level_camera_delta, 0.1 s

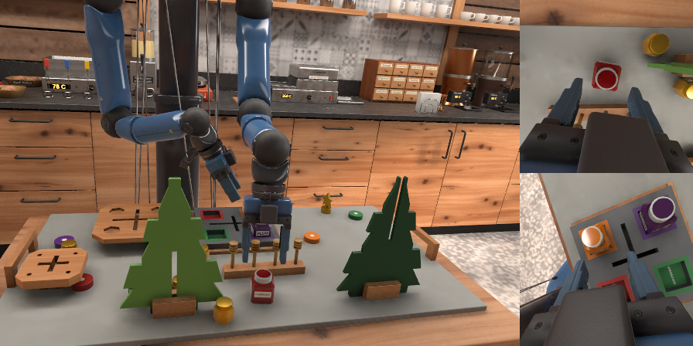R -38 427 1017, 49 87 8, 5 6 -100, 58. L 43 435 704, 1 97 -25, -100 0 -5, 66. Base. Camera 541, 3 34 94, 100 -8 0

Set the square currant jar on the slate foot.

L500522494 B500500500
